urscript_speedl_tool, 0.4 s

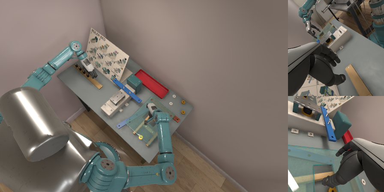R 105 1038 384, -12 99 1, -17 -3 98, 49, tips 16 4 125, 15 91 125, 6 43 74. L -311 984 644, 0 100 0, -75 0 66, 34, tips 15 -22 124, 24 -72 125, 6 -72 125. Base. Camera 1120, 6 90 44, 100 -7 0

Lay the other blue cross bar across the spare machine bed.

speedl(in_tool([-0.035, -0.064, 0.009, 0.07, -0.23, -0.33]), a=5) # right
rq_move(126) # right
set_thumb([0.000, 0.000, 0.000]) # right
set_index([0.000, 0.000, 0.000]) # right
set_middle([0.000, 0.000, 0.000]) # right
speedl(in_tool([0.000, 0.000, 0.000, 0.00, 0.00, 0.00]), a=5) # left
rq_move(162) # left
set_thumb([0.000, 0.000, 0.000]) # left
set_index([0.000, 0.000, 0.000]) # left
set_middle([0.000, 0.000, 0.000]) # left
set_base([0.000, 0.000, 0.000])
